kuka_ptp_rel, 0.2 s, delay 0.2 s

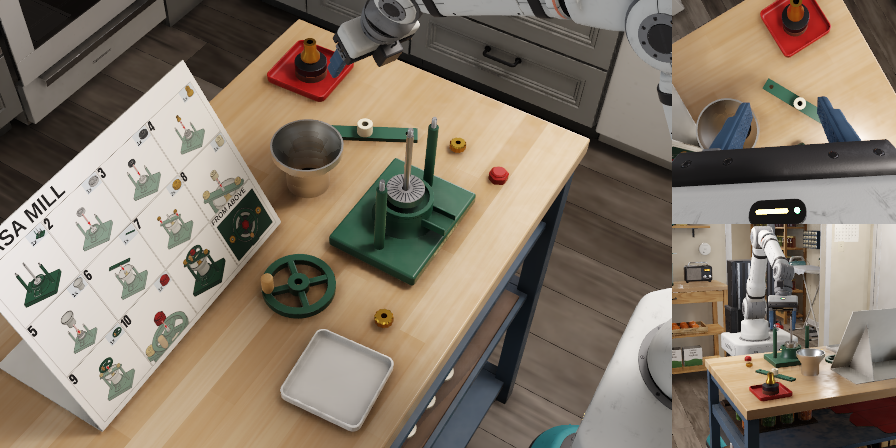R joints 8 21 95 -15 37 -151, 683 -121 190, 44 -22 -87, -45 -89 0, 72. Torso joints 442. Base. Camera 142 834 1116, 33 -55 -77, -86 -52 0

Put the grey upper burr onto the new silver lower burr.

PTP_REL {A1 1.90, A2 7.94, A3 -10.15, A4 1.17, A5 1.86, A6 -1.79}
